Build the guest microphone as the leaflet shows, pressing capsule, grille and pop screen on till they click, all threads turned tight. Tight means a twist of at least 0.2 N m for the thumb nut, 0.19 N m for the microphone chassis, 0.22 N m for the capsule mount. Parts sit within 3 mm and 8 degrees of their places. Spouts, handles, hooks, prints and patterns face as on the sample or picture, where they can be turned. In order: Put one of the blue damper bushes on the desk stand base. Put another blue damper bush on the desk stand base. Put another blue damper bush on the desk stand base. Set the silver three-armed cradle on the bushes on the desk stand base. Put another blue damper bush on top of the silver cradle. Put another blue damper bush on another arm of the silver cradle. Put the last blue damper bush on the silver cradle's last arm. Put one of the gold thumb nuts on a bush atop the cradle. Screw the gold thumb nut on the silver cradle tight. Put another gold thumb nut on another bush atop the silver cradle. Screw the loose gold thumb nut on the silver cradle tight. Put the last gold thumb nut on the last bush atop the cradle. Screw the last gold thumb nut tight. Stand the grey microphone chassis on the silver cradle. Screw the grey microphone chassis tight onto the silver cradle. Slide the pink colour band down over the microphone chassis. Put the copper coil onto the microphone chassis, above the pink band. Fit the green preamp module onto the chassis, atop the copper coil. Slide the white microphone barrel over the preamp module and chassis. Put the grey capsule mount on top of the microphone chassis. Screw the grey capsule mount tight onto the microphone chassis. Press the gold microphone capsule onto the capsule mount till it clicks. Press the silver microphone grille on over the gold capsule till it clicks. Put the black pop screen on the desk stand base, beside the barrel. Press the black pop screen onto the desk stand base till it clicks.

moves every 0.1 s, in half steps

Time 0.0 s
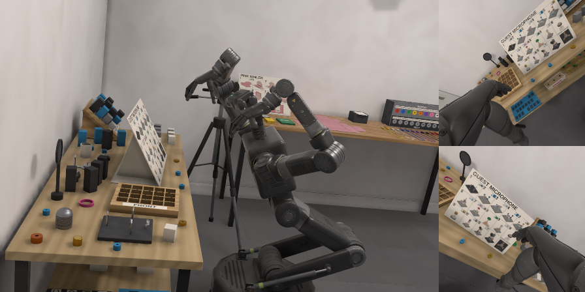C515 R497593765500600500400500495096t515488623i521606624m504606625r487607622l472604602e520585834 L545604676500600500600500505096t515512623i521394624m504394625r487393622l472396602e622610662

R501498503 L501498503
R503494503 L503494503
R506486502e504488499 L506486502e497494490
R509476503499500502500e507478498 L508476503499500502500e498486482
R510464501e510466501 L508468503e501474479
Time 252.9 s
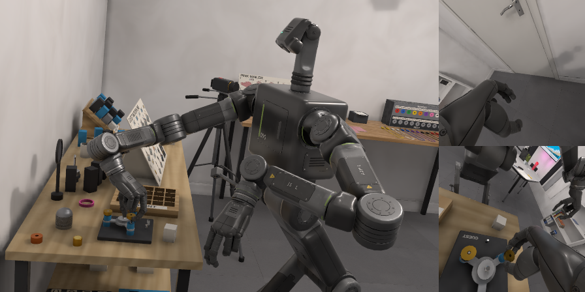C515 R457652576501600500594499467019t515527624i524561625m506560624r490543556l478541551e474600644 L521638506500600500552500586045t515483624i524423626m507424626r490460566l478461560e600594485

R502500500
R504500503
hold
R503500505
R501498506
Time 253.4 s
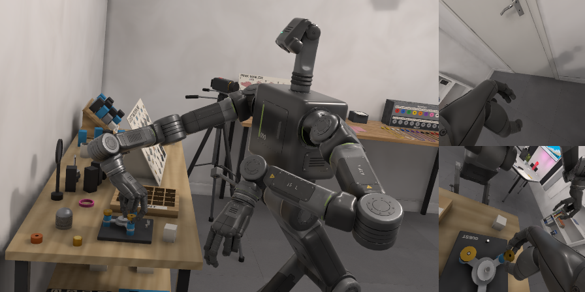C515 R458652576500600500594500467019t515527624i524561625m506560625r490543556l478541551e474601644 L521638505500600500552500586045t515483624i524423626m507424626r490460566l478461560e600594485

R499498506
R497498506
R497498504
R496498501
hold
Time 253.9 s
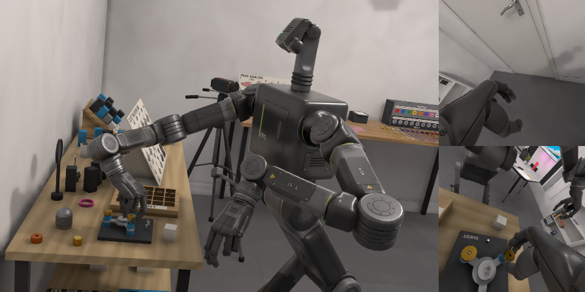C515 R458652576501600500594499467019t514527624i524562625m506561625r490543556l478541551e474601644 L521638505500600500552500586045t515483624i524423626m507424626r490460566l478461560e600594485

R498498500
R500498500
hold
R502500502
hold
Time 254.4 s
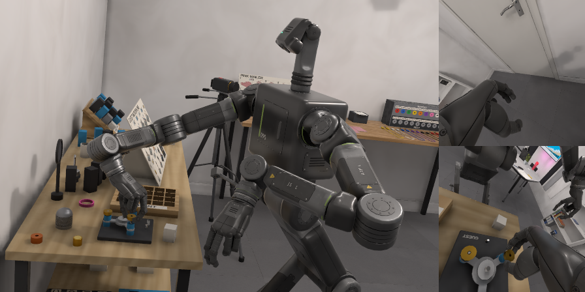C515 R458653576500600500594500467019t514528624i524562625m506561625r490543556l478541551e474601644 L521638506500600500552500586045t515483624i524423626m507424626r490460566l478461560e600594485

hold
hold
R501504504t502513497i498492498m500493498
R501510504500504502500t502517496i498490497m500491497
R500508502500522500500t502517495e499508524
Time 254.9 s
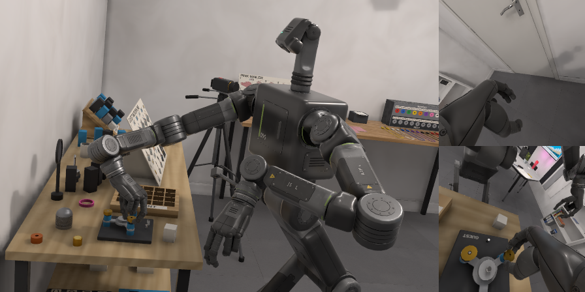C515 R458654576500600500593500464019t515528624i523562625m506561625r490543556l478541551e475601645 L521638505500600500552500586045t515483624i524423626m507424626r490460566l478461560e600594485

R500502502500546500500t502518494i499488496m499490496e497516552
R499500504500574500500
R499500504500598500500t502518495
R499500504500606500500
R499498504498606502500
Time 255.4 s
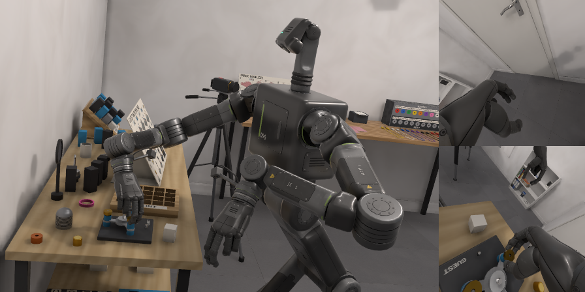C515 R458654576500600501545501411018t514528624i524561625m506561625r490543556l478541551e475608664 L521638506500600500552500586045t515483624i524423626m507424626r490460566l478461560e600594485

R502498502498600502500
R502500502498596500500
R502500502498592500500
R502500502500592500500
R502500502500596500500
